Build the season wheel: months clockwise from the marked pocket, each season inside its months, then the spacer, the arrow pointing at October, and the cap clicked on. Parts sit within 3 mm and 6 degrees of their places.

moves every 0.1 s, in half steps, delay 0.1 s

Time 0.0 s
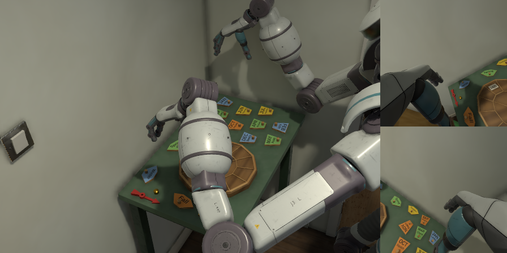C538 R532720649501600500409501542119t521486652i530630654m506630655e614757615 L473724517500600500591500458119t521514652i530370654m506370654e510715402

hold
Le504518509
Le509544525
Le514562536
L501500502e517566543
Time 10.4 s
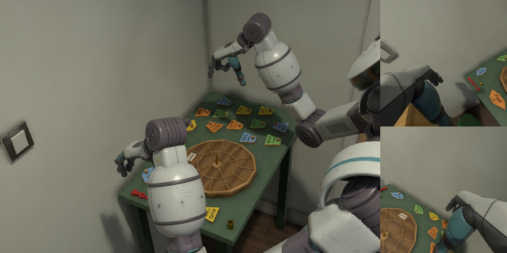C538 R522721602501600500413501550081t521487652i522624654m508554593e602757561 L452724475500600500587500450119t521514652i530370654m506370654e495751386

R506552563500524500500t500511501i500489500e565500523
R507564576499534503500t500511501i500490500e543514503
R505568579499542503500i500490500e523520488
R505572579501546502500t500504498i500489500
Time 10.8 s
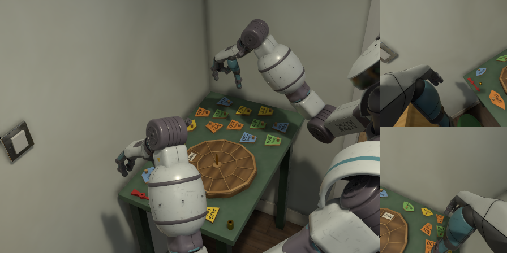C538 R524733616501600499425501566059t522501654i522608654m508554593e614757566 L452724475500600500587500450119t521514652i530370654m506370654e495751386

R505568581503546501500t500506499i500489500
R507572580502546499500t500508500i500490500
R506572583502546499500t500510500i501490500
R505572581503546501500t500511500i501489500
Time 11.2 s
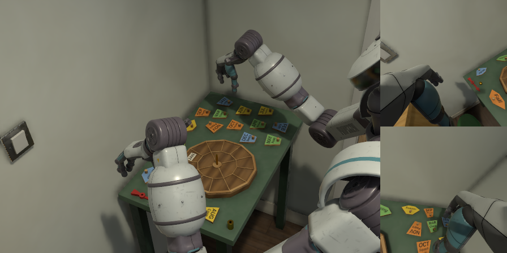C538 R525745630500600499447502585047t522507653i522596654m508554593e616760563 L452724475500600500587500450119t521514652i530370654m506370654e495751386

R505572581503548501500t500511500i501489500
R505572579503548501500t500511500i501491500
R505572579504546498500t500511500i500496500
R506574578504546498500t500511500i500497500
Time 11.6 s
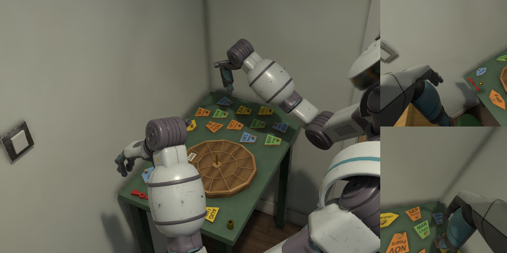C538 R526760647500600498478502598027t522521653i523583655m508554593e612761561 L452724475500600500587500450119t521514652i530370654m506370654e495751386

R506574576503546501500t500511500
R504576573503544501500t500501500i500498500m500500499
R502574569504540498500t500507498i501490498m500500497
R501560552504528498500t500502500i500499500m500501500
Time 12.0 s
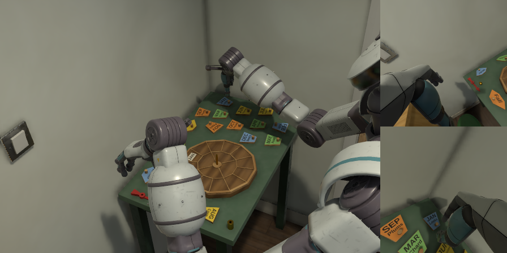C538 R528776664499600498511502599014t522532653i523580655m508554593e604758562 L452724475500600500587500450119t521514652i530370654m506370654e495751386

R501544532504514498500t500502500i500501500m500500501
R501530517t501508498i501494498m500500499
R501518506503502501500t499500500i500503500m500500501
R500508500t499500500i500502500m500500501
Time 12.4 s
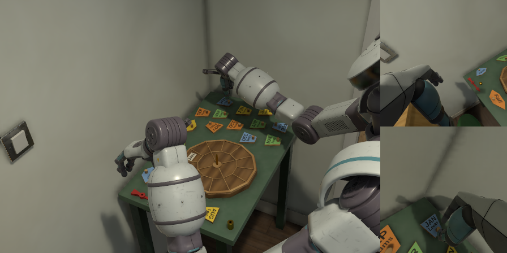C538 R528787672500600500524500597005t522539652i524573653m508554592e599754563 L452724475500600500587500450119t521514652i530370654m506370654e495751386

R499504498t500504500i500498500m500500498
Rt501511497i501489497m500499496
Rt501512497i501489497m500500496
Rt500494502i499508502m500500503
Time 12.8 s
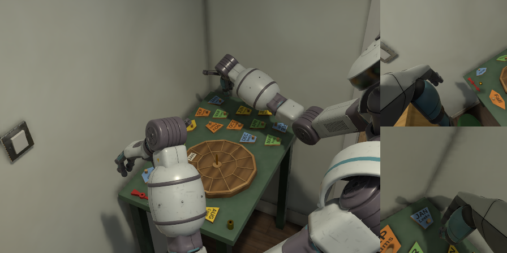C538 R528787672500600500524500597000t522542652i524571653m508554590e599755563 L452724475500600500587500450119t521514652i530370654m506370654e495751386

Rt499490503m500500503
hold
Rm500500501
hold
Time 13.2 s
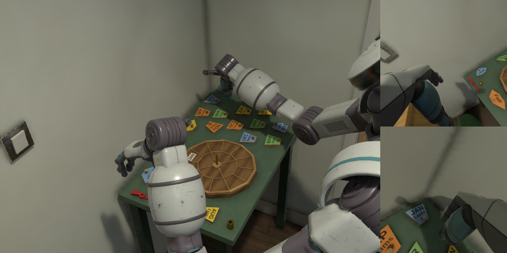C538 R528787672500600500524500597009t521537653i524579655m508554592e599755563 L452724475500600500587500450119t521514652i530370654m506370654e495751386

R496496502
R489490505
R467490515
R449496523
R445500524
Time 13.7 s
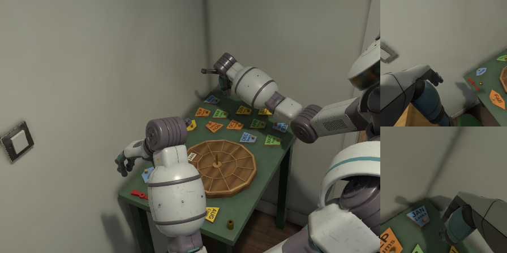C538 R527786673500600500524500597009t521537653i524579655m508554593e596752564 L452724475500600500587500450119t521514652i530370654m506370654e495751386

R457504521500502500500
R475508513
R489508505
R498506501
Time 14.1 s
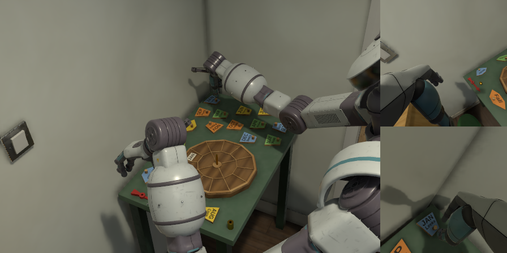C538 R516787677500600499525501597010t521537653i524579655m508554593e587743566 L452724475500600500587499450119t521514652i530370654m506370654e495751386

hold
hold
hold
hold
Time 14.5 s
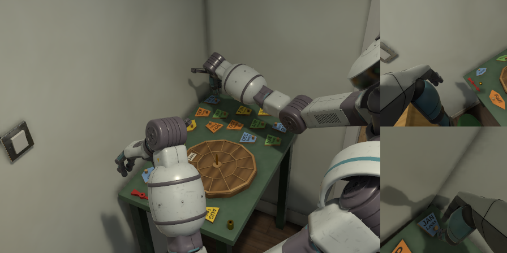C538 R516788678500600500525500597010t521537653i524579655m508554593e587743566 L452724475500600500587500450119t521514652i530370654m506370654e495751386

hold
R496502502
R494508505
R492526506499500498500
R494542505t500502500i500499500
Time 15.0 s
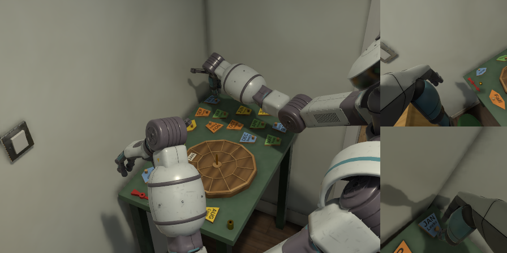C538 R515789678500600500525500597010t521537653i524579655m508554593e586743567 L452724475500600500587500450119t521514652i530370654m506370654e495751386

R495540502t500506500i500496500
R496526502
R500512500t500505500i500496500
R502506499t500504500i501496500
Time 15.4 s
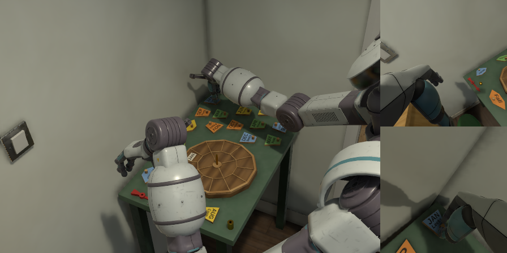C538 R514796679501600499525501597003t522542653i524576655m508554593e584741567 L452724475500600500587500450119t521514652i530370654m506370654e495751386

R500502500t500504500i501496500
Rt500502499i500498499
Rt501507497i501493497m500500497
Rt501512496i502488496m500499496
R500500500t501513496i502487496m500500496
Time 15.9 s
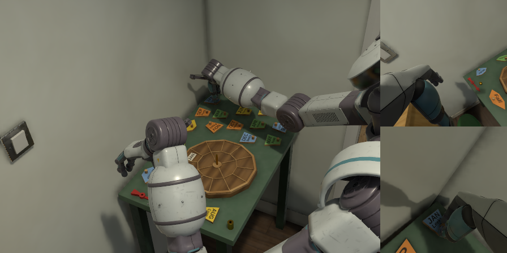C538 R514797679501600500525500597000t522544653i524574654m508554592e584741566 L452724475500600500587500450119t521514652i530370654m506370654e495751386

R498488496m500500496
R498472490m500500496
R491458465500498500500m500500496
R485454437500496500500m500500496
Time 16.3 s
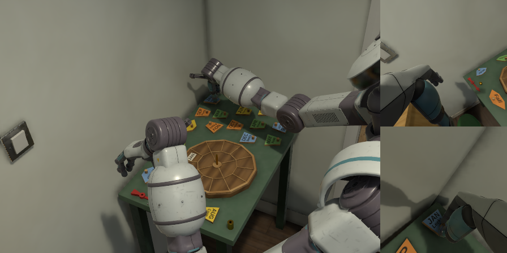C538 R514794678501600500525500597000t521544653i524573654m509554587e585742566 L452724475500600500587499450119t521514652i530370654m506370654e495751386

R480462410501496502500e520554462
R477470399501496502500m500500496
R473484391501496502500
R472490392501496502500
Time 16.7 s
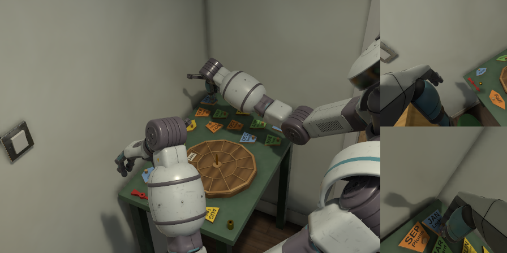C538 R510786664499600501523499597000t521544653i524573654m509554583e589753558 L452724475500600500587499450119t521514652i530370654m506370654e495751386

R472494392501496502500t502513496m500501498
R473496391500496500500
R473498390498494501500
R471500390499494503500e502534451
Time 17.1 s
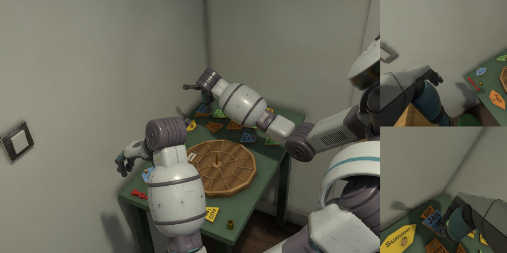C538 R504784639497600503519498598000t521544653i524573654m509555579e590763546 L452724475500600500587499450119t521514652i530370654m506370654e495751386

R472502392501496502500e503530453
R472502392501496502500
R472500392499496503500
R473502390498494501500
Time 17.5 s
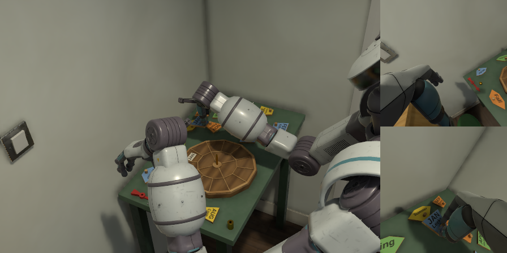C538 R498783616495600504515497599000t521544653i524573654m509555579e591770535 L452724475500600500587499450119t521514652i530370654m506370654e495751386

R473502390500494500500
R472502392501496502500e497520449
R472502392501496502500
R474502398501496502500
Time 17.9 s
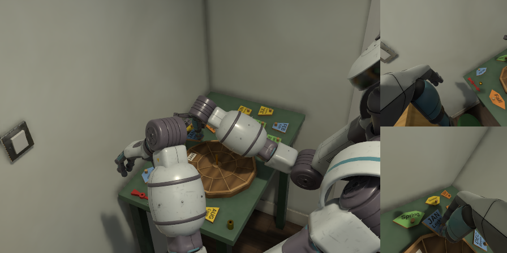C538 R492784593493600504512497599000t521544653i524573654m509555579e590775524 L452724475500600500587499450119t521514652i530370654m506370654e495751386

R478502418
R483502442498498501500
R492506467
R497508484
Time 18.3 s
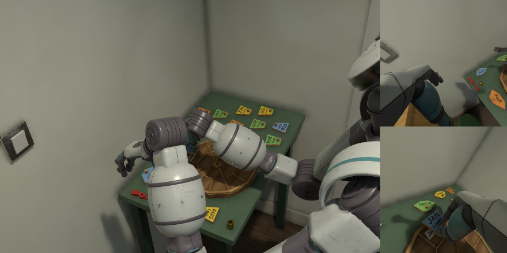C538 R487784575492600505509496599000t521544653i524573654m509555579e589778514 L452724475500600500587500450119t521514652i530370654m506370654e495751386

R498506495
hold
R500500500
hold
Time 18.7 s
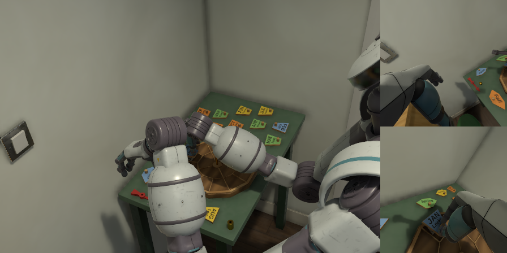C538 R486785572492600504509497600000t521544653i524573654m509555579e589778512 L452724475500600500587500450119t521514652i530370654m506370654e495751386

hold
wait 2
R504502498500502500500
R508506499501506502500
R510516498501506502500
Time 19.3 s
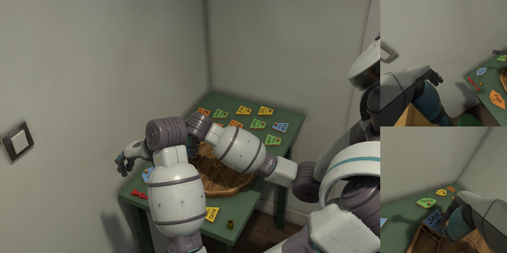C538 R487786572492600504510497599000t521544653i524573654m509555579e589778512 L452724475500600500587500450119t521514652i530370654m506370654e495751386

R509522496500506500500e514506496
R505522498
R502516499
R504508498
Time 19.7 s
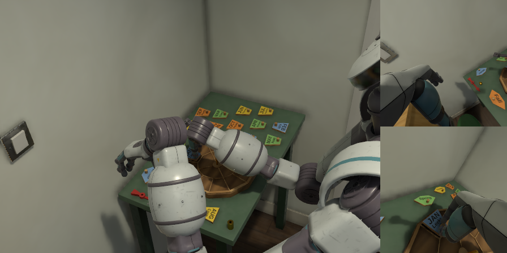C538 R488790572492600504514497599000t521544653i524573654m509555579e591779511 L452724475500600500587500450119t521514652i530370654m506370654e495751386

R505502498
R504500498498500496500
R502502499497500493500t502510497i501491497
R498502501496500491500t500503499i500497499
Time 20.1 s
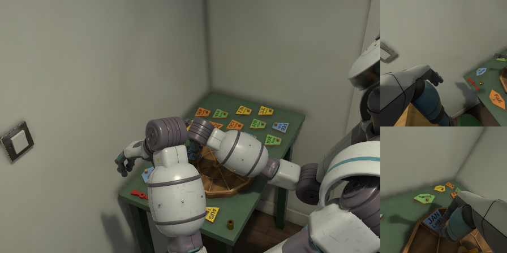C538 R489790571494600504514497599000t522544653i524573654m509555579e591780511 L452724475500600500587500450119t521514652i530370654m506370654e495751386

R496504502494500492500t500499500i500501500
R496504502495500494500
Rt500499500
Rt500499500i500501500
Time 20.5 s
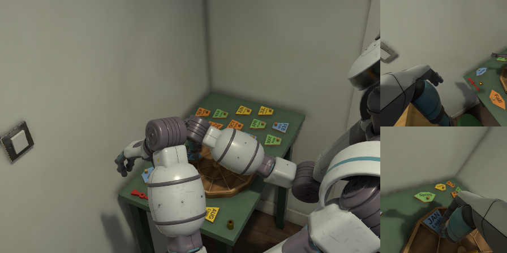C538 R489791572499600500514500599002t522543653i524574654m509555579e588778512 L452724475500600500587500450119t521514652i530370654m506370654e495751386

Rt500497500i500503500
Rt500496500i499505500
Rt500496500i499505500
R500500500t500499500
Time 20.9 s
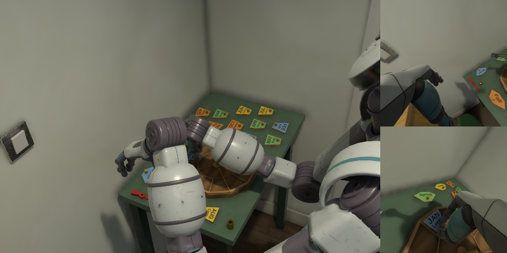C538 R489791572499600500514500599006t521539653i524577654m509555579e588778512 L452724475500600500587500450119t521514652i530370654m506370654e495751386

R501494502i499503500
R503480501
R516468511500510500500t500499500i500500501m500500502
R538462522500524500500t500498500m500500507
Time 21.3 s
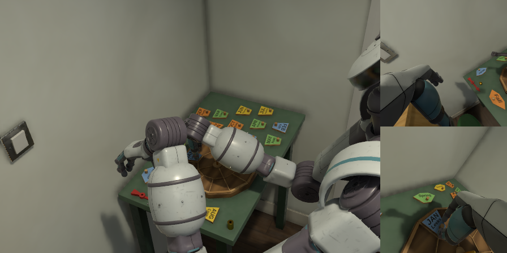C538 R489788572499600501514500599008t521539653i523580654m509555579e588778512 L452724475500600500587500450119t521514652i530370654m506370654e495751386

R556468532500536500500m500499509
R565478539500546500500m500500505e485496487
R570488543499552498500m500500503e465494450
R572496542499554498500m500500503e450490428
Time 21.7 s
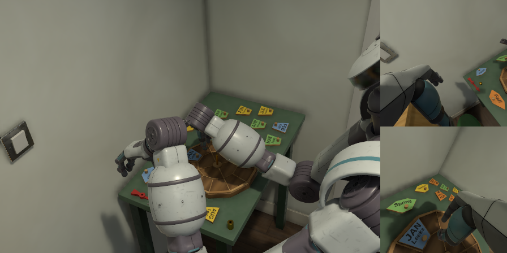C538 R500782578498600501537500593010t521537653i523580655m509554587e586777512 L452724475500600500587500450119t521514652i530370654m506370654e495751386

R570500539500554496500m500500503e445484430
R571502541500556496500m500500503e445476446
R572502542501556497500m500500503e444470459
R574502543501554497500e448466471
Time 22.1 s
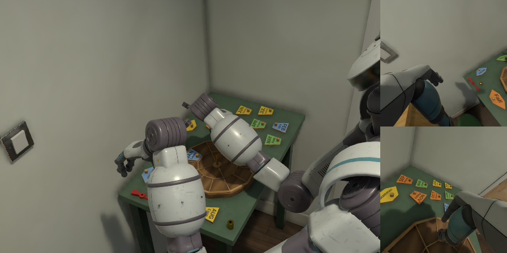C538 R516782588498600500574501568010t521537653i523580655m509554591e575774498 L452724475500600500587500450119t521514652i530370654m506370654e495751386

R573502542500554496500e446464482
R572500542500554496500m500500501e445460494
R571502541501554497500e446456502
R572500542501554497500e448452512
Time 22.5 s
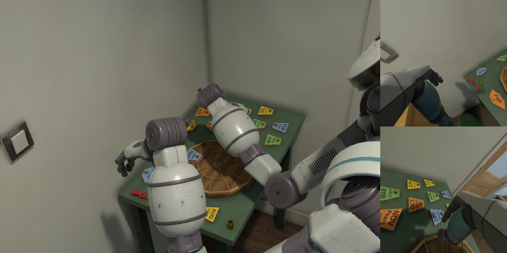C538 R532782597499600500594501534009t521537653i523580655m509554593e564766494 L452724475500600500587500450119t521514652i530370654m506370654e495751386

R572502542501554497500e450450525
R572504544501554497500e454450534
R572504542500554496500e455448542
R572502542499554498500e459444551
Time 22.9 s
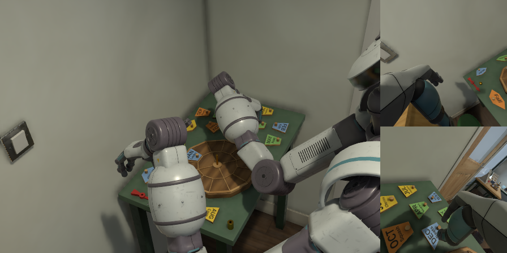C538 R547782606499600500600501496009t521537653i523580655m509554593e553756498 L452724475500600500587500450119t521514652i530370654m506370654e495751386

R572506542499554498500e465444559
R572506544501554497500e473444567
R572510542499552498500e482448572
R572514544499552498500e491452578
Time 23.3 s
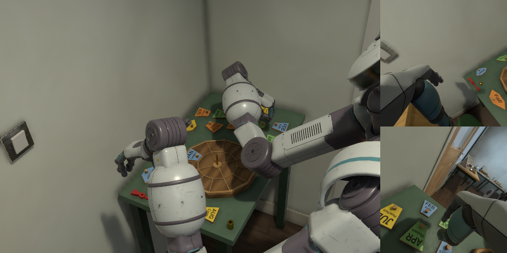C538 R563784614500600500590500457009t521537653i523580655m509554593e546744511 L452724475500600500587500450119t521514652i530370654m506370654e495751386

R563520538499542498500e501466570
R550524528500526500500e510486548
R532522517500512500500
R514518507502506499500
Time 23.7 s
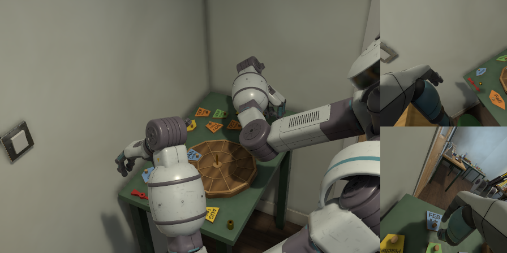C538 R575788622499600499576500435009t521537653i523580655m509554593e546737525 L452724475500600500587500450119t521514652i530370654m506370654e495751386

R503512501
hold
hold
hold
hold
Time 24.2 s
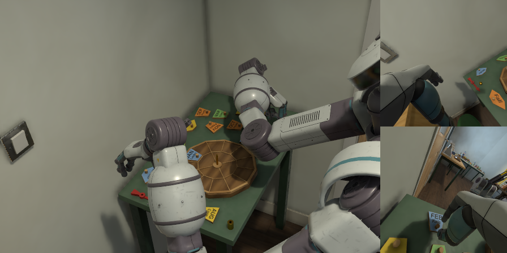C538 R576790622500600500575500434009t521537653i523580655m509554593e547738526 L452724475500600500587500450119t521514652i530370654m506370654e495751386

R500500500
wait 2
R503502503
R508504503498500501500
R510514502
R508522503t500501501i500497500e515520504
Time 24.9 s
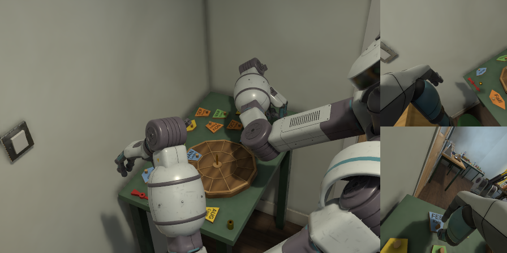C538 R576791622500600500575500434009t521537653i523580655m509554593e547738527 L452724475500600500587500450119t521514652i530370654m506370654e495751386

R505524502t500504500i500494500e519524503
R503520501t500505500i501494500e514518502
R500512500t500505500i501493500
R502510499t500504500i501494500
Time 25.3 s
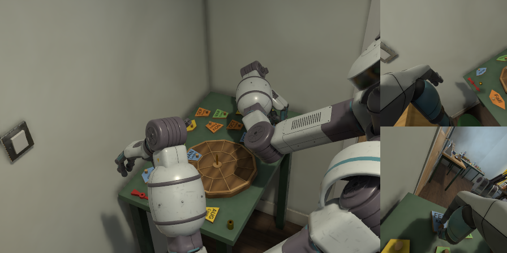C538 R578795623500600499575500434004t521540653i524574655m509554593e550742527 L452724475500600500587500450119t521514652i530370654m506370654e495751386

Rt500501500i500498500
Rt501506498i501494498m500500499
Rt501511496i502489495m500499496
R498502501t502515495i503486494
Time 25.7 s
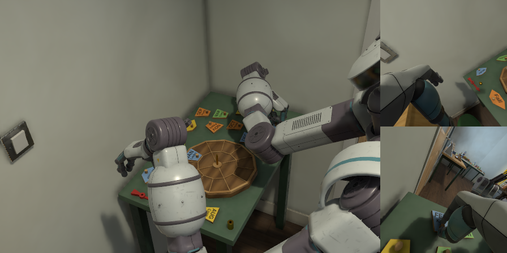C538 R578796623500600499575500434001t521542653i524571655m509554592e551742527 L452724475500600500587500450119t521514652i530370654m506370654e495751386

R498498501m500500496
R497486499500498500500i502486496m500500496
R491474495500494500500t501513496m500500496
R471464484500480500500m500500496
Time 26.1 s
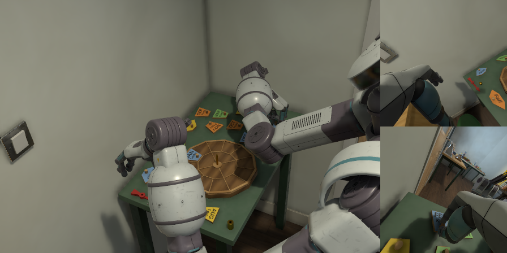C538 R577794623500600499576500435000t521543653i525571655m509554587e551742527 L452724475500600500587500450119t521514652i530370654m506370654e495751386

R454464475499464498500e486512449
R442472469501454497500i502486495m500500496e500534436
R442482469501448497500e517552435
R443488471501446497500m500501497e529558437
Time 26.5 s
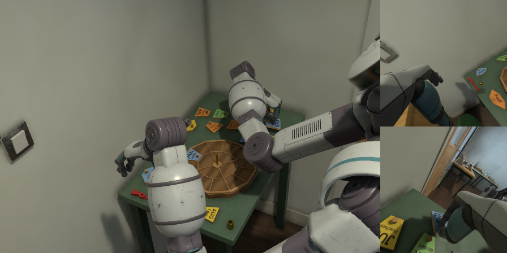C538 R567788617501600499590499457000t521543653i525571655m509554582e549745518 L452724475500600500587499450119t521514652i530370654m506370654e495751386

R443492471499444498500e536558442
R443494471500444500500e543558450
R442494469502446499500t502513496m500501498e550558456
R441496467502446499500e556558464
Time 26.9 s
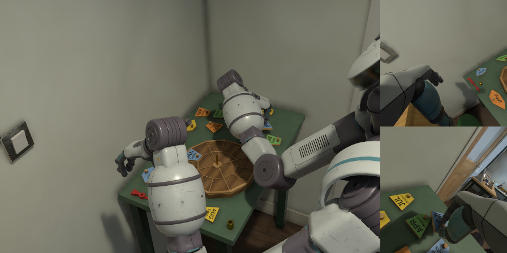C538 R557786612503600500600497492000t521543653i524571655m509555580e556757506 L452724475500600500587499450119t521514652i530370654m506370654e495751386

R442498469502446499500e561556475
R443500471502446499500e566554486
R443498471501444502500e571552497
R443500471501444502500e575548506
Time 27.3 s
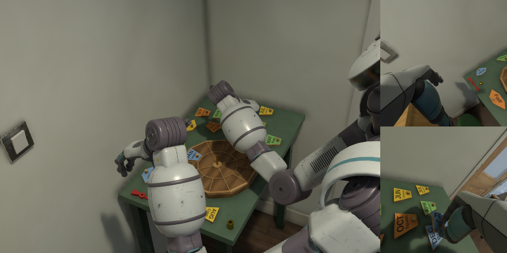C538 R544785606504600503595495531000t521543653i524571655m509556578e568769500 L452724475500600500587499450119t521514652i530370654m506370654e495751386

R445500470503446501500e575544517
R443500471503446501500e576538527
R443502471501444502500e576532538
R444500473501444502500e567524538
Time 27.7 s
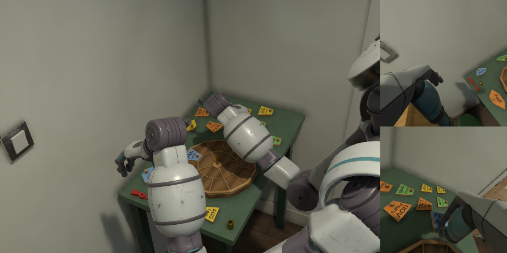C538 R530785598503600506571493570000t521543653i524571655m509556578e584778503 L452724475500600500587499450119t521514652i530370654m506370654e495751386

R446500472501446502500e553518525
R444500473500446504500e545514522
R443498471500444504500e540512517
R444498473502444504500e534510511
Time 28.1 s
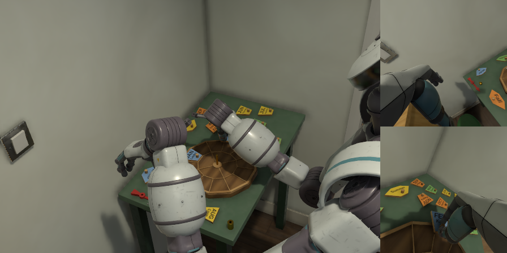C538 R518785592501600507537493592000t521543653i524571655m509556578e596782509 L452724475500600500587499450119t521514652i530370654m506370654e495751386

R444500473502446504500e530508508
R442500473502446504500e533504525
R442498473502448504500t503513496e539498553
R447500475500460504500e533492564
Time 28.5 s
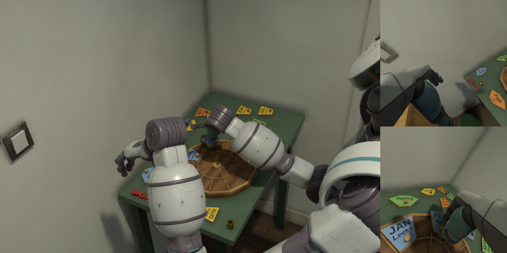C538 R506785585497600508498492600000t521543653i524571655m509556578e602783512 L452724475500600500587500450119t521514652i530370654m506370654e495751386

R454502481500474504500e519488557
R468502488e508488542
R482504495499496503500e505490531
Re503494516
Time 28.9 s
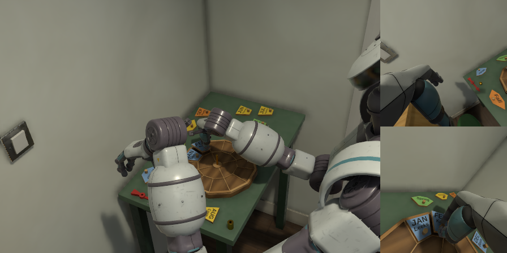C538 R497786580495600508482491598000t522543653i524571655m509556578e607781524 L452724475500600500587500450119t521514652i530370654m506370654e495751386

R499500503
hold
hold
hold
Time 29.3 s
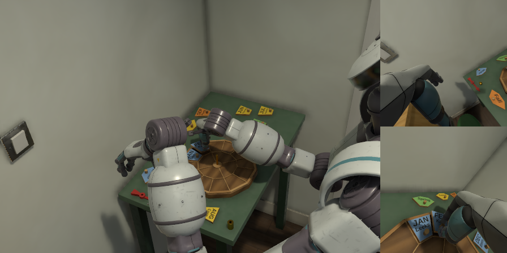C538 R497787580494600507482492598000t522543653i524571655m509556578e607781526 L452724475500600500587500450119t521514652i530370654m506370654e495751386

R503508503505498502500
R506516504510496502500
R506518504507498501500
R501510502
